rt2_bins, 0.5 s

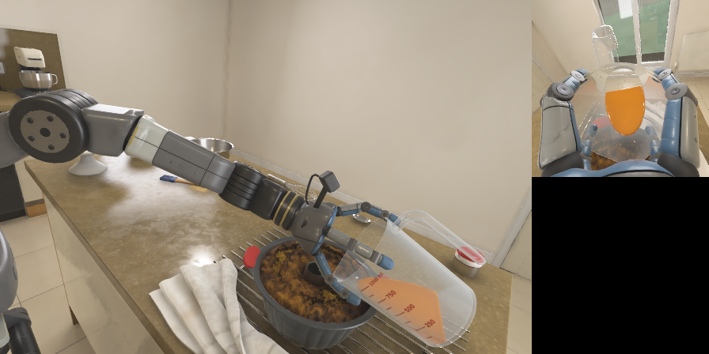R 483 -548 1130, 30 -92 -24, -58 2 -82, 113, tips 0 -61 124, 61 0 124, 0 66 124, -61 0 124. Camera 110 -634 1384, 71 58 -39, 67 -74 10

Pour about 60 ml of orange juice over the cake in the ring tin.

0 128 129 126 123 128 126 57 128 128 128 128 128 128 128 128 128 128 127 128
